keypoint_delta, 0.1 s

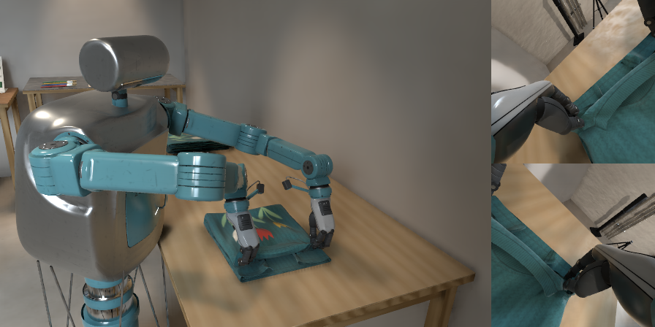R 15 610 892, -9 97 22, 36 23 -90, 0, tips 17 39 124, 21 53 126, 3 47 123. L 217 610 976, -9 97 22, -37 -24 90, 0, tips 17 -36 125, 21 -51 126, 7 -50 124. Base. Camera 649, 1 36 93, 100 -3 0

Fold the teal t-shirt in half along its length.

R501502500t504537480i498475486m502493496 L501501499500501501500501501t503461480i497525486m498509494 B500500500
